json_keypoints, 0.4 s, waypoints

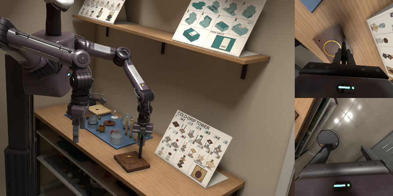R 269 -396 416, 0 0 -100, 0 -100 0, 110. L 514 146 118, 0 0 -100, 100 3 0, 16. Base. Camera 502 -1574 997, 1 94 -33, 99 2 10
{"right": {"points": [269.0, -396.7, 535.7, 268.7, -331.4, 415.8, 268.7, -461.4, 415.5]}, "left": {"points": [514.2, 145.7, 237.6, 532.3, 146.6, 117.6, 496.0, 145.7, 117.6]}, "base": [0.0, 0.0, 0.000]}

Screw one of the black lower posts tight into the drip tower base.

{"right": {"points": [269.5, -397.2, 535.3, 269.3, -332.1, 415.4, 269.3, -462.1, 415.2]}, "left": {"points": [513.6, 144.5, 236.0, 534.6, 132.1, 116.0, 492.7, 158.0, 116.1]}, "base": [0.3, -0.3, 0.000]}
